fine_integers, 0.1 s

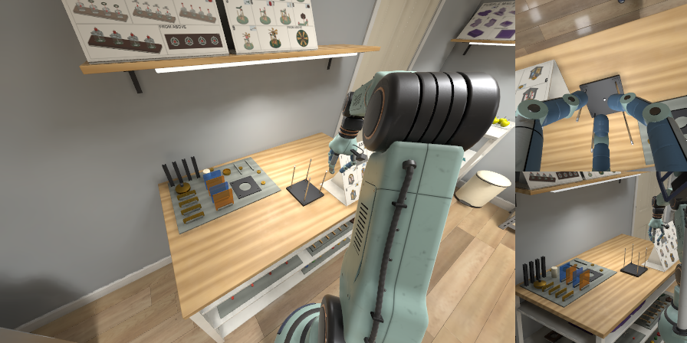R 353 -373 284, 0 0 -100, 72 69 0, 24, tips 0 -26 147, 15 9 147, -15 9 147. Base. Head -30 40. Camera 43 167 715, 67 -39 -64, -50 -86 0
35322,-37290,28377,12368,28873,-69,2419,0,-2576,14692,1483,869,14725,-1489,887,14726,0,0,0,-5263,6918

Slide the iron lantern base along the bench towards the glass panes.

38214,-36888,26777,13740,28248,-70,1573,0,-2076,14692,1183,669,14625,-1213,716,14626,-11,14,2,-5271,6910
